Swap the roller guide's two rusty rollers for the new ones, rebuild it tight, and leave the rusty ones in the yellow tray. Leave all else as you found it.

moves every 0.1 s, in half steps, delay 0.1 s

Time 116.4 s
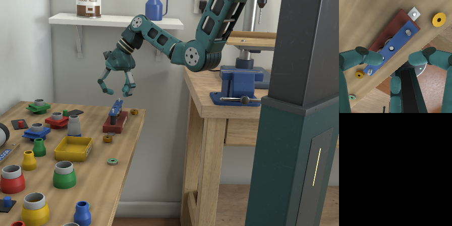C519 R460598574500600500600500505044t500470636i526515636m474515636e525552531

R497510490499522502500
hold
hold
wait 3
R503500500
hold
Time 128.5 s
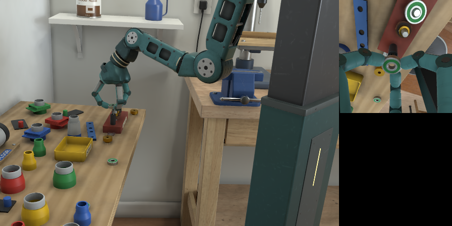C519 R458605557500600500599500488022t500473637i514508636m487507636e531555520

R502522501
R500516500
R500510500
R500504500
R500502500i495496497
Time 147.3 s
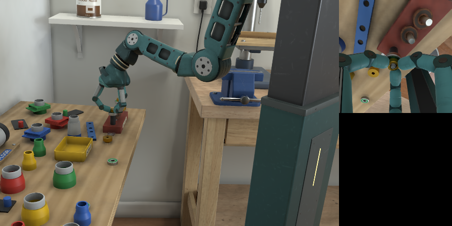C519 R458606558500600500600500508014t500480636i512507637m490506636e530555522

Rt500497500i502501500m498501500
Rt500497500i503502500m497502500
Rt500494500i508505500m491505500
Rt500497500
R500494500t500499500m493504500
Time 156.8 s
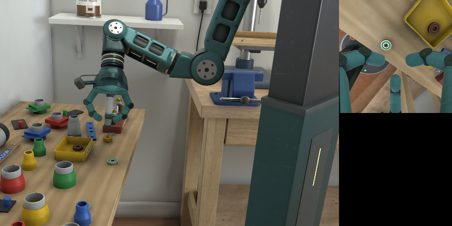C519 R463597500494600500486499599036t500473637i523513636m477513637e527555512

R514520488499500487500
R504508498499500494500
hold
hold
hold
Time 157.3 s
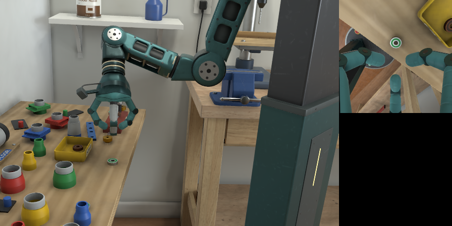C519 R465599499500600500485500599036t500473637i523513636m477513637e527555512

hold
R498520499
R500542500
R502568501
R499582502
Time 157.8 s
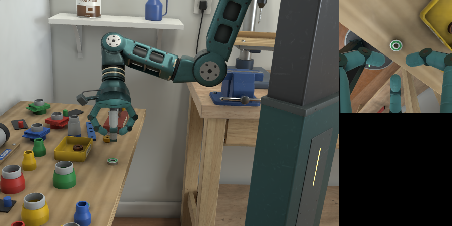C519 R465607499500600500485500599036t500473637i523513636m477513637e528555512

R500572500
R499550502
R500526500
R500508500
hold
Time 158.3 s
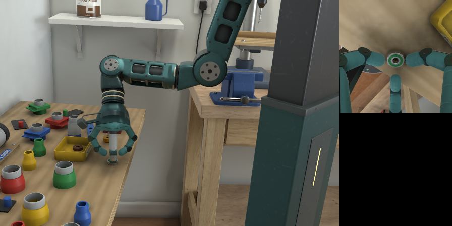C519 R465619499500600500485500599036t500473637i523513636m477513637e528555512

hold
R500514500
R500528500t500503500i498499500m503499500
R499526502t500505500i496498500m505497500
R499514502
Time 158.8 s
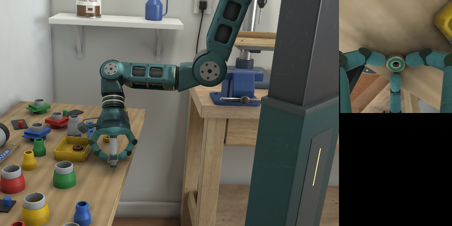C519 R465623499500600500485500599034t500474637i522513636m478513637e527555512

Rt500504500i496498500m505497500
Rt500503500i496498500m505497500
Rt500499500i498499500m500500499
R500502500t500500498i497498498m503499498
Rt500503497i495497496m505497496
Rt500505497i493496496m507496496
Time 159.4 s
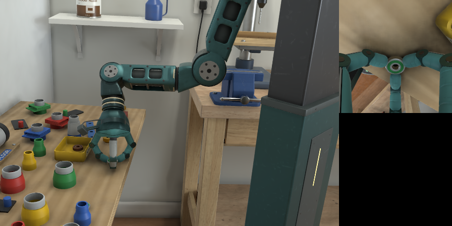C519 R465624499500600500485500599026t500478636i518511636m482510636e527555512

Rt500504498
R501494498
R500486500
R500478500
R500468500
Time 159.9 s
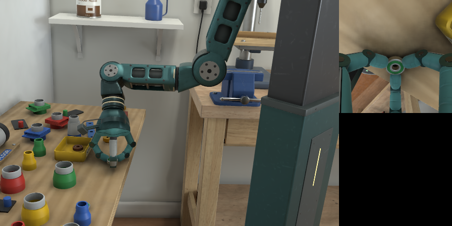C519 R465622499500600500485500599024t500479636i518510636m483510636e527555512

R500446500
R500424500
R500408500
R501406506500502500500
R497426528499512504500
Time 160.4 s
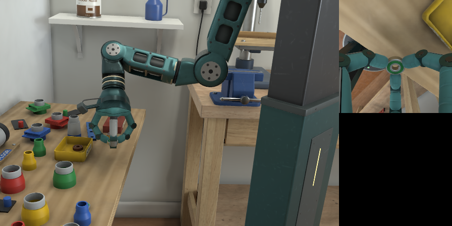C519 R465604499500600500485500599024t500479636i518510636m483510636e528555512

R495454558499522509500
R491478587500530507500
R488494605500536503500
R487500614501540496500
R485504615500540490500
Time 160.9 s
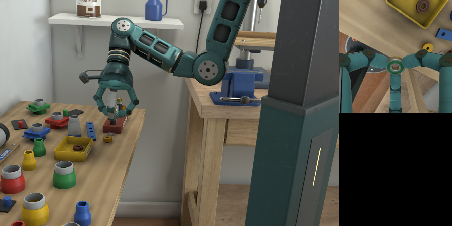C519 R463595519495600500510501599024t500479636i518510636m483510636e527555518

R485502615500538490500
R487502614501536496500
R487500614503534500500
R488500612502530501500
R491502605502526501500i494496496m506496497
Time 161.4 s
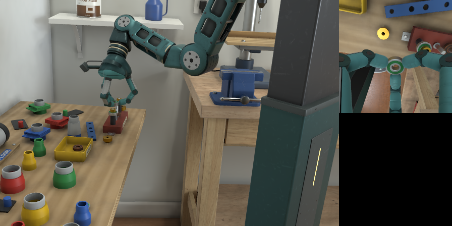C519 R459596550500600500543500590024t500479636i518510636m483510636e519550530

R489506593502524501500
R492512569501518498500
R495518541501510498500
R499514519502504501500
Ri494496496m505496496
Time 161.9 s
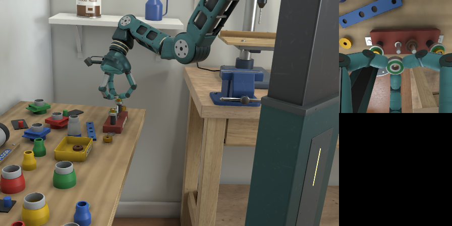C519 R458599569501600499557500582024t500479636i518510636m483510636e516546539

Ri494495496m505496496
Ri494495496m505495496
Ri494495496m505496497
Ri494495496m505496497
R498508499i494495496m505495497
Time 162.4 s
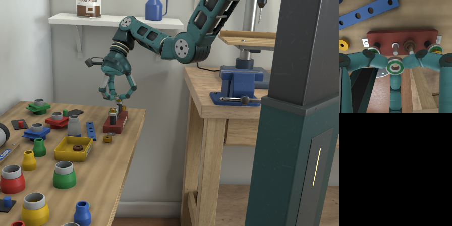C519 R458599569500600500557500582024t500479636i518510636m483510636e516546539

R500522500i494495496m505495497
R502534501i494495496m505495497
R502538501i494495496m505495497
R500532500i494495496m505495496
R500522500i494495496m505495496
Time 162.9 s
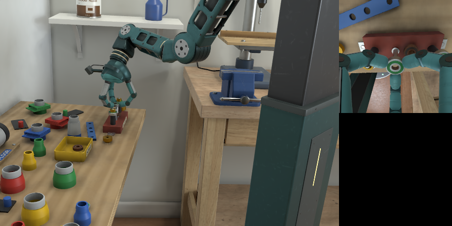C519 R458607569500600500557500582024t500479636i518510636m483510636e516546539

R500520500t500503499i495495496m505495496
R500526500i494495496m505495497
R500526500i494495496m505495497
R500520500i495495495m505495496
R500512500i495495495m505495496
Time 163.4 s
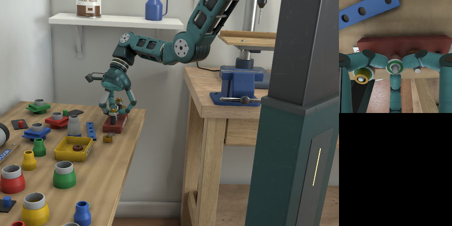C519 R458613569500600500557500582024t500478636i518510636m483510636e516546539

Rt500503498i495495496m505495496
Ri495495496m505495496
Ri495495496m505495496
Ri495495497m505495497
Rt500502499i497497498m502497498
R500502500t500500501i499500500m501500500
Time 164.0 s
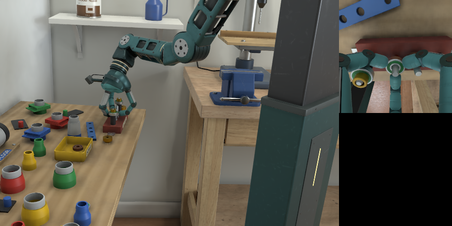C519 R458614569500600500557500582024t500479636i518510635m483510636e516546539

Rt500499500i501500500m499500500
Rt500498500i501501500m499501500
Rt500497499i502501499m498501499
Ri502501499m498501499
Rt500497500i503502500m495503500
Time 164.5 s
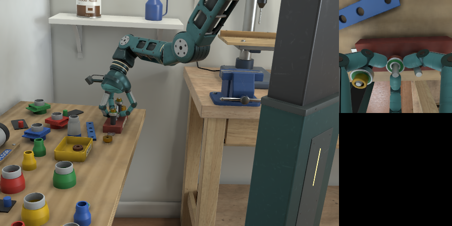C519 R458614569500600500557500582029t500476636i520511635m481511636e516546539

Ri503502501
R500494500
R500482500
R500462500
R500438500
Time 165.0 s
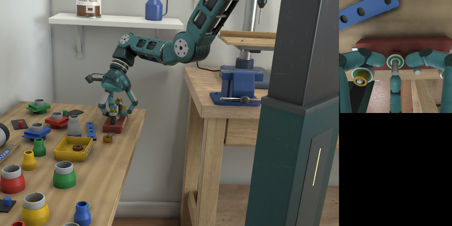C519 R458612569500600500557500582036t500473636i523513636m477513636e516546539

R499438509500502500500t500495500i505503500m496503500
R495458524500504500500t500494501i506503501m495503501
R493484534498506499500
R490504537498506499500
R493524530500504500500
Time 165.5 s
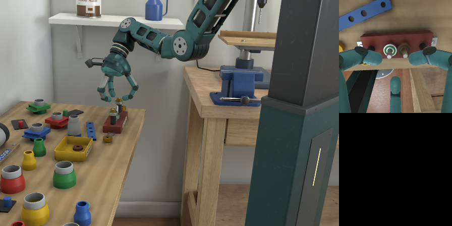C519 R457601574500600500560500580047t500468637i528516637m472516637e514544543

R497544515
R500554503
R501554498
R501544498
R500532500
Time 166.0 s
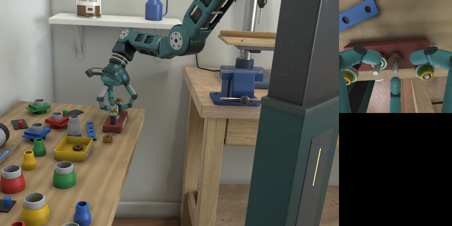C519 R456611577500600500561500580048t500467637i528516637m472516637e513542545

R499518502t500505500i496497500m504498500
R500510500
R498504499t500504499
Rt500506499i495497499m505497499
Ri495497500m501500500
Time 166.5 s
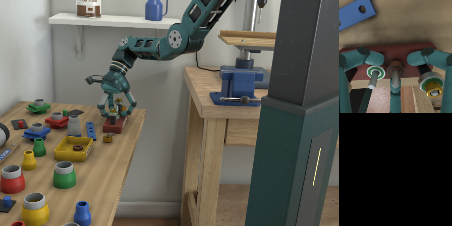C519 R456617577500600500561500580040t500472637i525514637m475514637e512541546

hold
Rt500503500i496498500
Ri495497500
R500500500t500503500
Rt500503500i495497500
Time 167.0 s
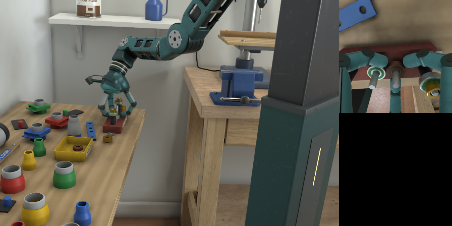C519 R456616577500600500561500580031t500478636i518510637m475514637e512541546

Rt500503500i495497500
Rt500503500i500500499
Rt500503500i501500499
Rt500503500
Rt500503500
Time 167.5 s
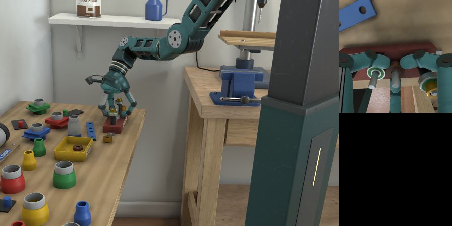C519 R456616577500600500561500580026t500483636i516509636m475515637e512541546

Rt500499499i498499499m503498498
Rt500501498i494497497m507496496
R500494500t500504496i491495494m510494494
R500486500
R500470500
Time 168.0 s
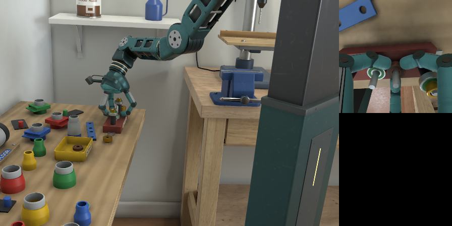C519 R456616577500600500561500580023t500484635i514508635m477513636e512541546

R500452500i493496496
R500436500
R500430500
R496436485
R486452458
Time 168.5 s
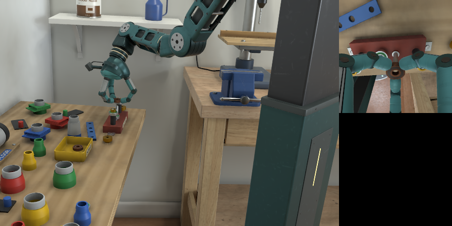C519 R456601577499600500561500580022t500485635i513508635m477513636e514543543

R477472426
R469488403
R466498391
R463500387500498500500
R465500388
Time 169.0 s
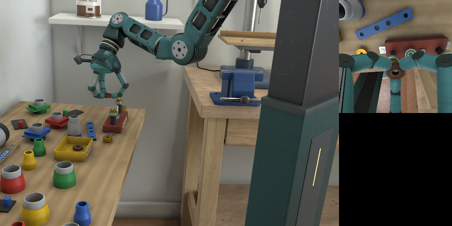C519 R449596554500600500560500580022t500485635i513508635m477513636e514548531

R465500388500498500500
R465500388499496502500
R465500388
R466502394
R468504400498502499500
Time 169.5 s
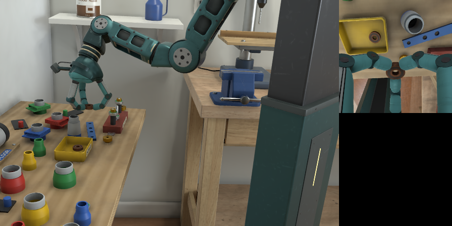C519 R440596527500600501558500581022t500485635i513508635m477513636e512549521

R476510421498506499500
R483518445499508502500
R491518471499506502500
hold
hold
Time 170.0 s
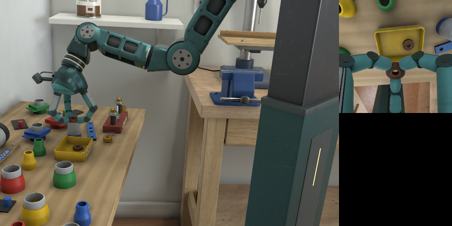C519 R434599508500600500562500578022t500485635i513508635m477513636e510549515

hold
R500500500
R500504500498502499500
R501518498490508497500
R501532498479514495500
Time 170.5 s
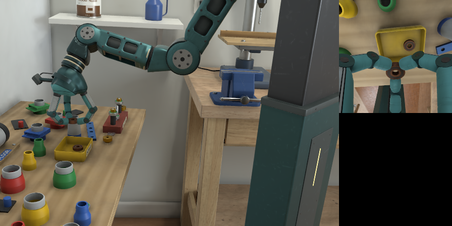C519 R434599508500600499562500578022t500485635i513508635m477513636e510549515

R501546498470518490500
R498552499468518489500
R498544499479512495500
R500534500
R501532498
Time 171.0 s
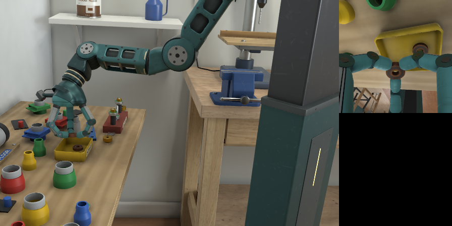C519 R434611507506597476573512567022t500485635i513508635m477513636e508547519

R501534498500500500500
R500526500
R499516502t500502499i495498497m507496496
R500508500t500501500i498499499m502498499
R501504498t500499500i501500500m499500500
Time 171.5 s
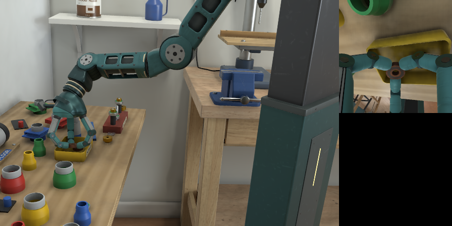C519 R434618507506597476573512567022t500484635i513508635m477513636e506546519

Rt500499500
R500500500t500498500i502501500m499501500
Rt500497500m498501500
Rt500492500i507504500m495503503
Rt500490501i509505501m495503505
